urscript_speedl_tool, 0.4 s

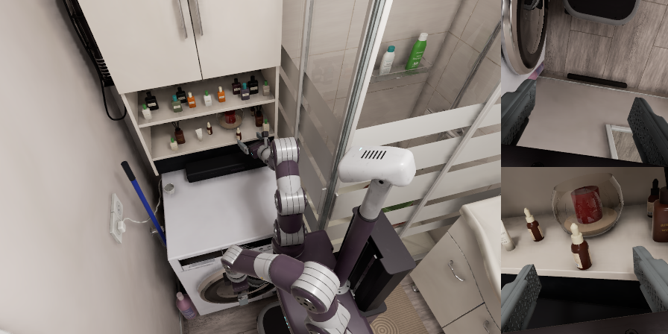R -51 1014 1051, -52 20 83, 85 3 52, 94. L -82 1062 378, 0 100 0, 24 0 -97, 94. Camera 2062, -3 76 65, 100 4 0

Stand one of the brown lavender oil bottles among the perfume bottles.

speedl(in_tool([0.006, -0.005, 0.001, 0.03, 0.05, -0.05]), a=5) # right
rq_move(0) # right
speedl(in_tool([0.000, 0.000, 0.000, 0.00, 0.00, 0.00]), a=5) # left
rq_move(0) # left
